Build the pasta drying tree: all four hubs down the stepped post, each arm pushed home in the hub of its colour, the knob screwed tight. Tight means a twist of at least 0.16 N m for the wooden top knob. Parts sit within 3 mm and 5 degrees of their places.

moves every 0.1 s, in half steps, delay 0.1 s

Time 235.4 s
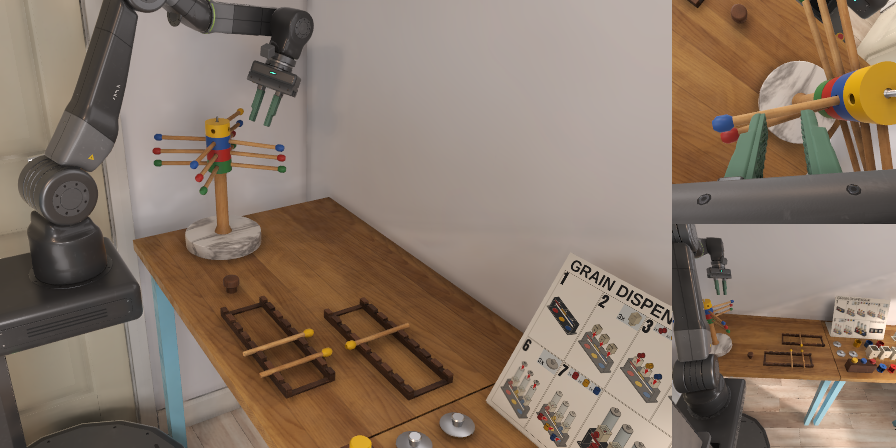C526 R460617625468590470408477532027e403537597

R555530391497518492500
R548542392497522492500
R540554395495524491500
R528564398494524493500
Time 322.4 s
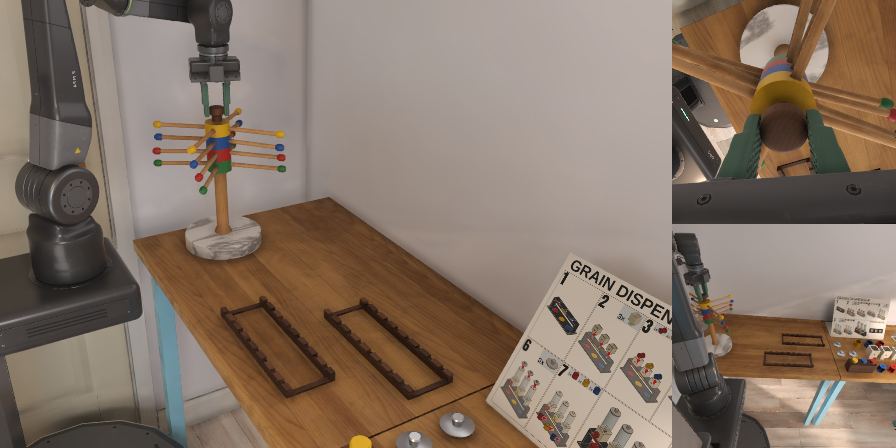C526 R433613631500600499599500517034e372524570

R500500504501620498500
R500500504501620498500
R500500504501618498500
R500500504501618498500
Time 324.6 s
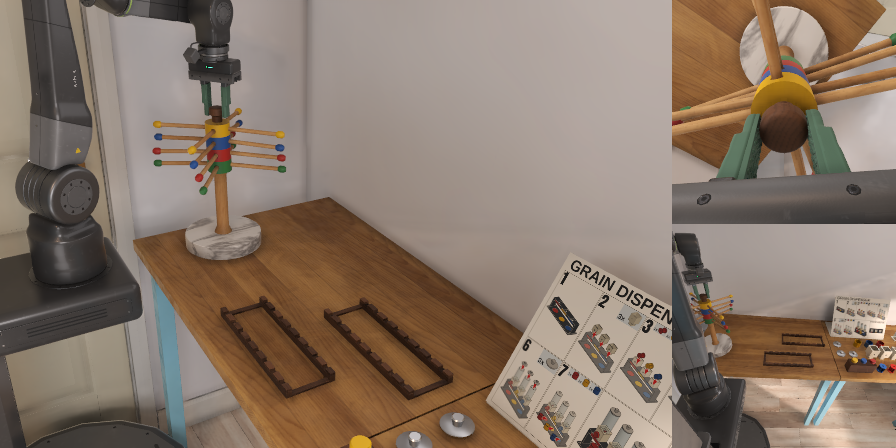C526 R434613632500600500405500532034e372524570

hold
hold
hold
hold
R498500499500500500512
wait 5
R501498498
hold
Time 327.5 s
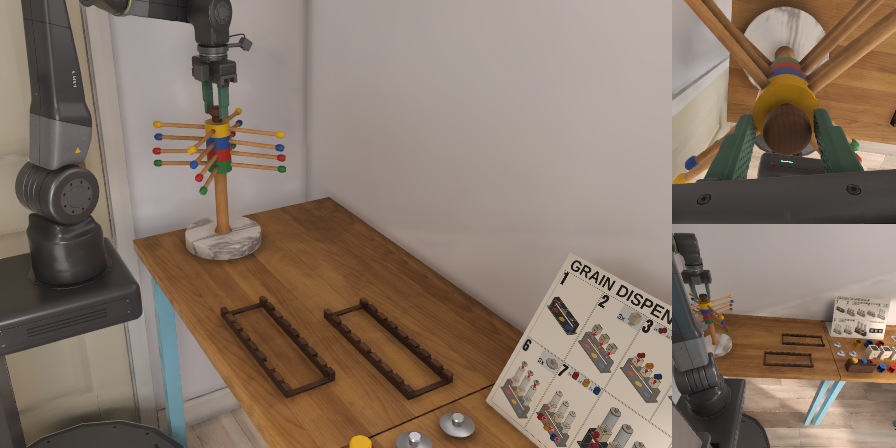C526 R433613632500600500578500437046e372524570

R498500499500476500500
R498500499
hold
R501500498500502500481
hold
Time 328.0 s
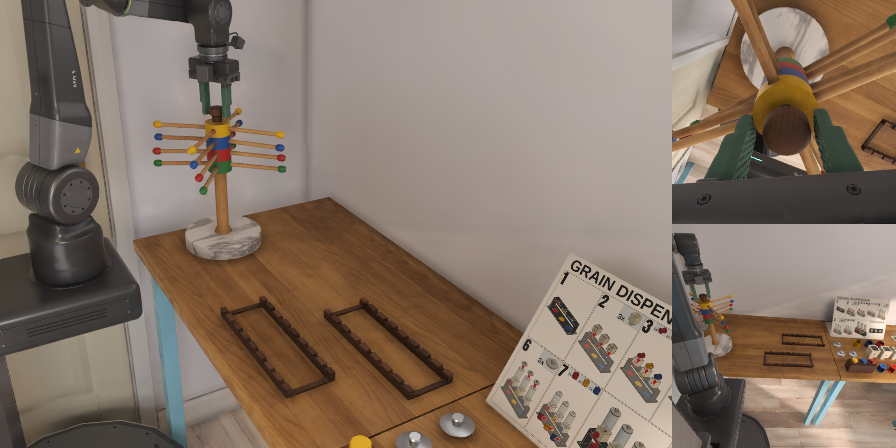C526 R433613632500600500588500453046e372524570

R500498500500500500500
hold
hold
hold
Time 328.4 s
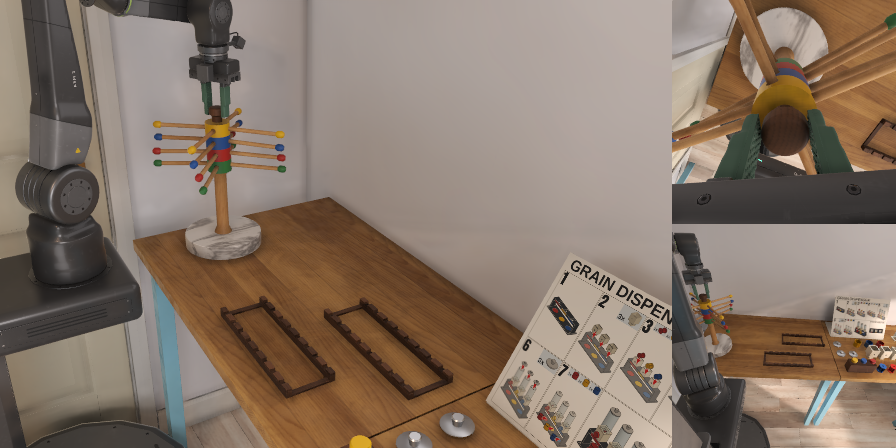C526 R434613632500600500588500453035e372524570

hold
R496500498500500500493
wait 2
R496500498500544500500
R496500498500588500500
R496500500500606500500
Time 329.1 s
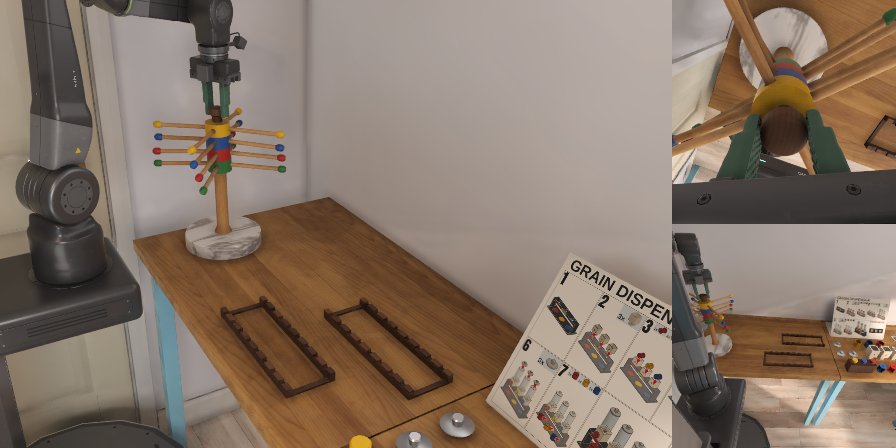C526 R434613632500600500582500443034e372524570

R496500500500608500500
R496500500500608500500
R496500500500608500500
R495500502500610500500
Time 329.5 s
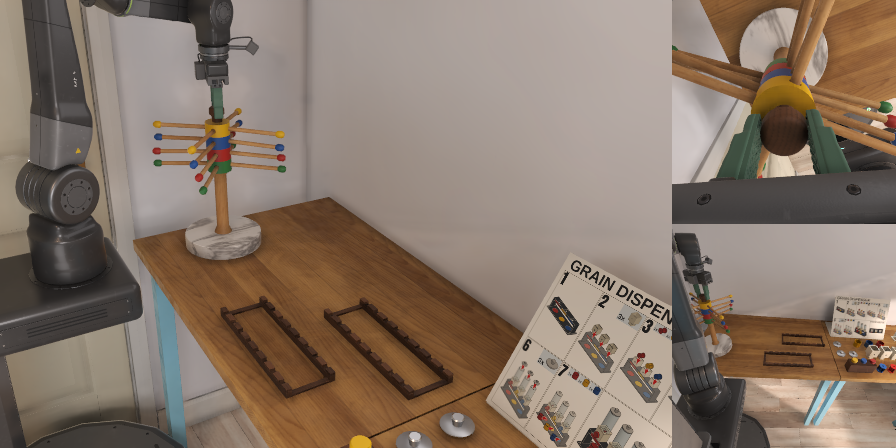C526 R434613632500600500517500401034e372524570

R495500502500610500500
R495500502500608500500
R497500501500608500500
R497500501502608501500
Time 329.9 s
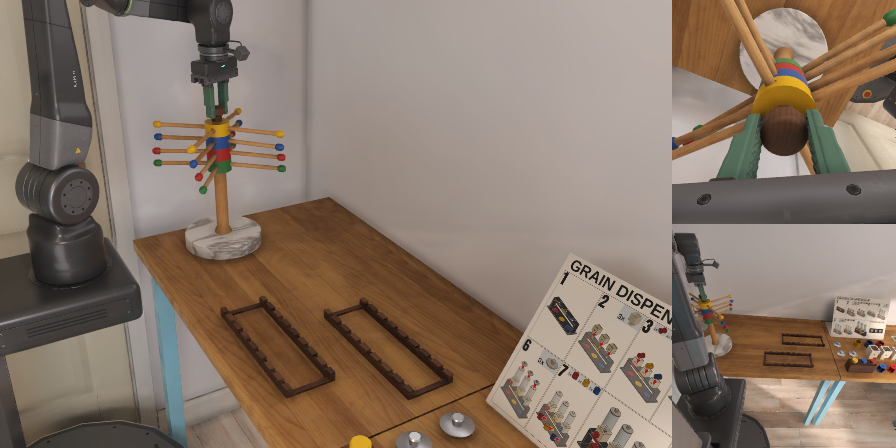C526 R434613632500600499441500419034e372524570

R497500503503610499500
R498500504501610498500
R499500502500602500500
R499500497500566500500
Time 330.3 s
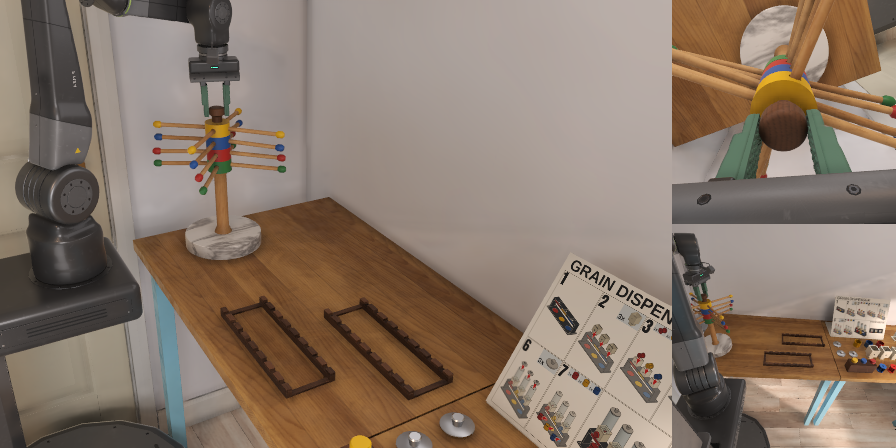C526 R433613632501600500401501486035e372524570

R497500497500526500500
hold
hold
R497500497500502500526
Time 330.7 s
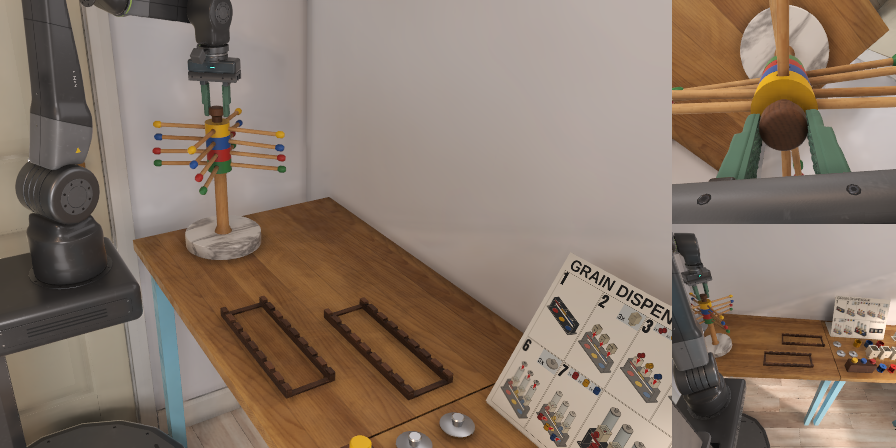C526 R434613632501600500401501514034e372524570

hold
hold
hold
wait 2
R500492500
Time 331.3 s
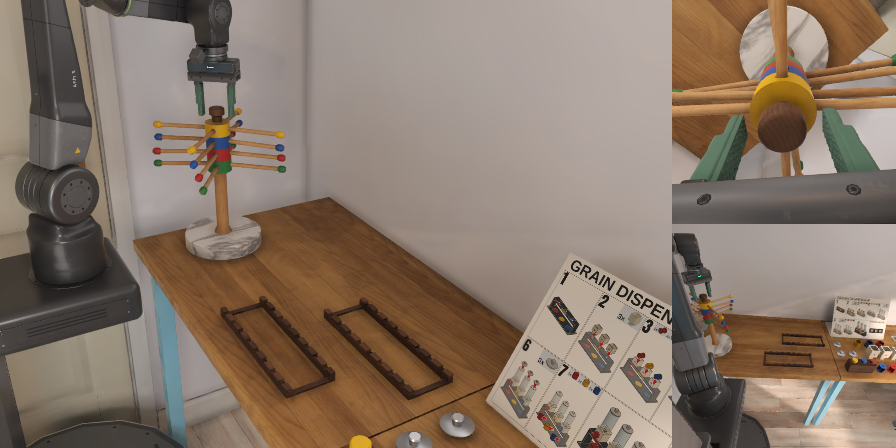C526 R433614632501600500401501515060e372524570

R500482500
R500464500
R499442497
R499426497
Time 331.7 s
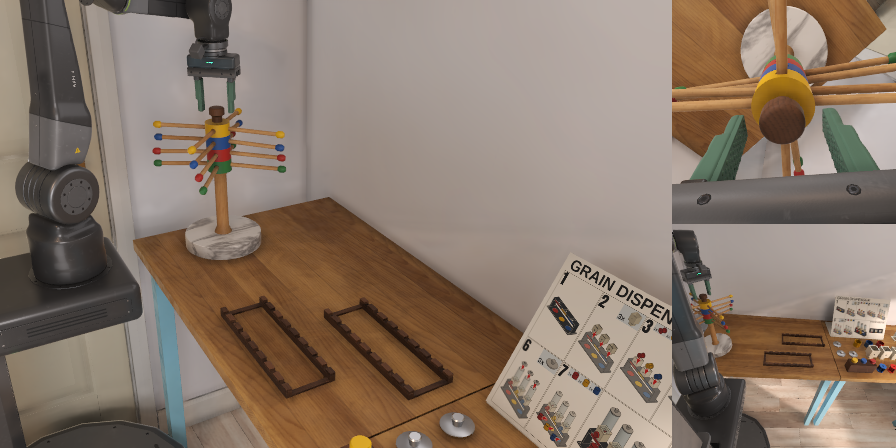C526 R433610632501600500401501515060e371523569

R498422499
R500434500
R500454500
R501476498
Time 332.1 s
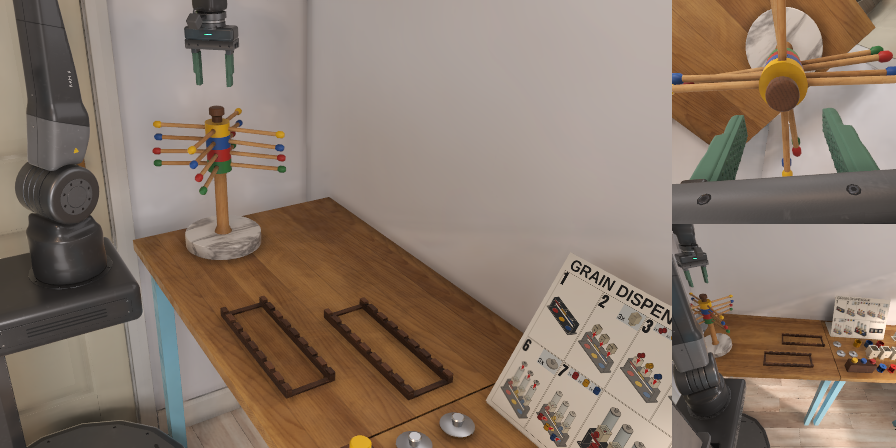C526 R433594632501600500401501515060e369523566

R499490497
hold
R500500500
hold
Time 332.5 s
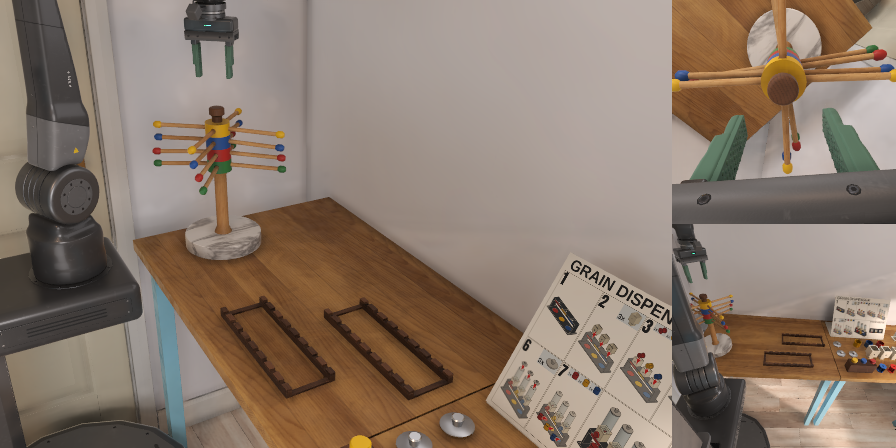C526 R433591632501600500401501515060e369523566

hold
hold
hold
hold
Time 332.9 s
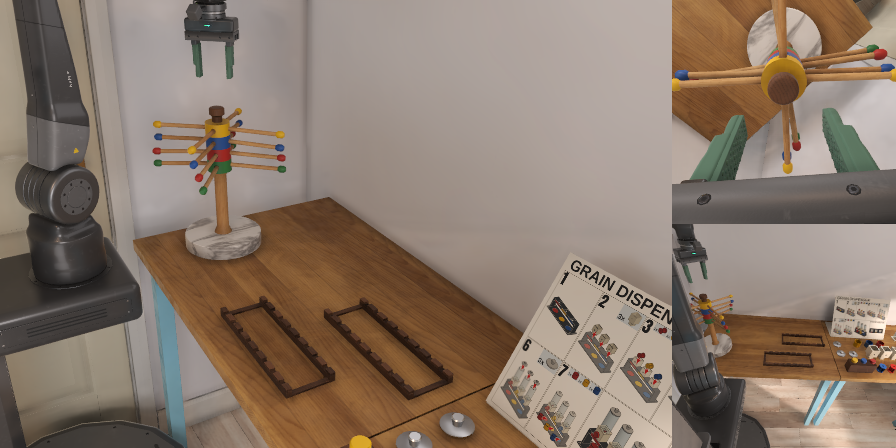C526 R433591632501600500401501515060e369523566

hold
hold
hold
hold
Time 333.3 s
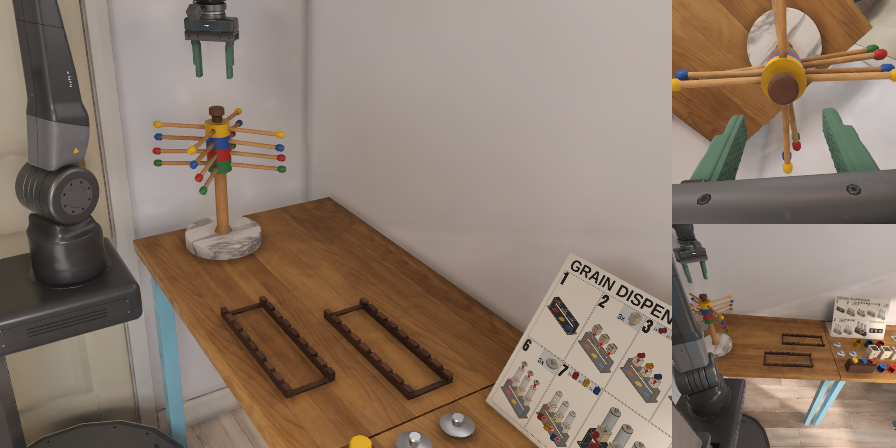C526 R433591632501600500401501515060e369523566

done
